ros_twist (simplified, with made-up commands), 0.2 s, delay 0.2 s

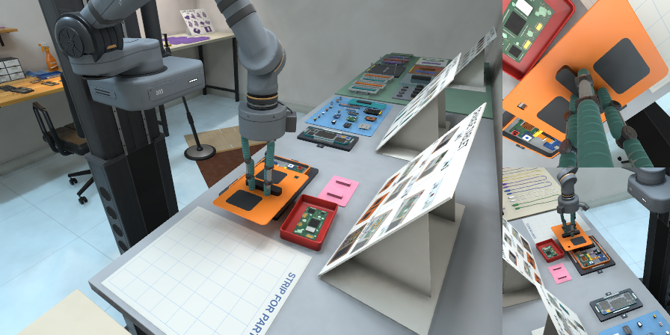R 490 -40 81, 0 -1 -100, 0 -100 1, 33. Base. Camera 800 -539 488, -48 71 -52, 83 55 -2

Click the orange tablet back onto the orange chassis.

twist: {linear: {x: -0.068, y: 0.197, z: -0.046}, angular: {x: 0.00, y: 0.00, z: 0.00}}
gripper: {position: 0.000}
cmd_vel: {linear: {x: 0.000, y: 0.000}, angular: {z: 0.00}}
